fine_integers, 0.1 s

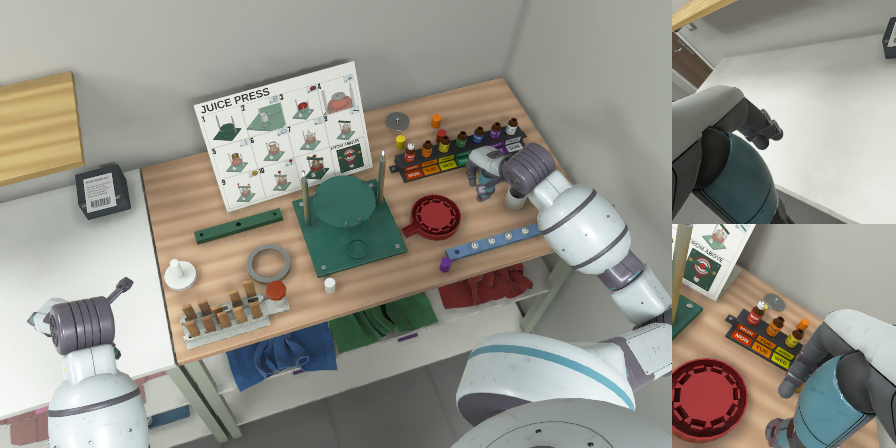R 222 -781 170, 1 -1 -100, 65 -76 1, 13, tips 21 34 153, 23 81 155, 8 54 92. L 808 -34 291, 0 0 -100, -100 0 0, 119, tips 21 14 152, 30 -130 154, 6 -130 154. Base. Camera 157 163 1406, 23 -48 -84, -91 -41 -1
22160,-78121,17032,29387,10748,79,1299,2097,3423,15319,2322,8146,15471,810,5379,9248,80767,-3365,29061,22206,-22206,2,11900,2142,1350,15195,2992,-12967,15357,582,-13020,15445,0,0,0

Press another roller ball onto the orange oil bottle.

19523,-73811,14132,29374,11035,70,1286,2076,3401,15321,2311,8122,15486,800,5394,9255,80792,-3355,29058,22217,-22212,-4,11900,2134,1347,15195,2996,-12955,15362,582,-13005,15449,1,8,2
